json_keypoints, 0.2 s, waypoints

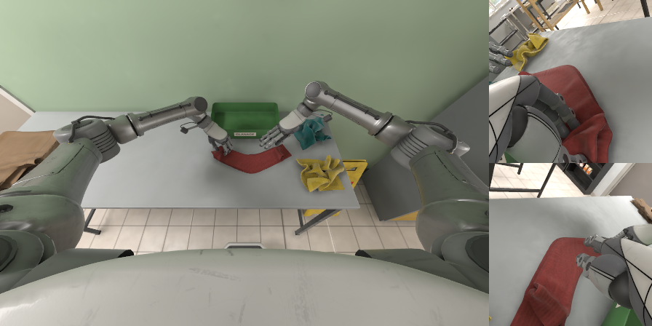R 608 -184 879, 1 -1 -100, -39 92 -1, 39, tips 30 105 101, 29 155 105, 5 165 110, -19 157 106. L 605 113 818, -1 -4 -100, 42 91 -4, 30, tips 15 -27 134, 25 -74 135, 6 -73 135, -11 -73 131. Base. Head 0 57. Camera 126 -1 1455, 54 0 -84, 0 -100 0
{"right": {"points": [607.9, -183.7, 998.8, 620.0, -211.6, 879.0, 597.0, -157.1, 878.6], "thumb": [30.4, 104.7, 101.1], "index": [28.6, 154.8, 104.7], "middle": [4.7, 165.3, 110.3], "ring": [-18.9, 156.7, 105.6]}, "left": {"points": [606.4, 118.1, 937.7, 615.3, 136.1, 816.8, 594.2, 90.5, 818.9], "thumb": [14.7, -27.1, 134.4], "index": [25.0, -73.9, 135.4], "middle": [6.3, -73.4, 135.2], "ring": [-11.3, -73.3, 131.4]}, "base": [0.0, 0.0, 0.000], "head": [0.001, 0.999]}

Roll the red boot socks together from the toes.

{"right": {"points": [608.1, -183.5, 998.7, 620.2, -211.5, 878.9, 597.2, -156.9, 878.5], "thumb": [30.2, 103.8, 101.8], "index": [28.5, 154.2, 105.5], "middle": [4.8, 165.4, 110.2], "ring": [-18.9, 156.7, 105.7]}, "left": {"points": [603.2, 112.9, 935.4, 609.1, 124.6, 814.8, 594.0, 92.0, 816.2], "thumb": [16.1, -34.2, 134.4], "index": [24.9, -65.9, 135.5], "middle": [6.3, -65.4, 135.2], "ring": [-11.3, -65.1, 131.4]}, "base": [0.0, -0.3, 0.000], "head": [0.002, 0.998]}
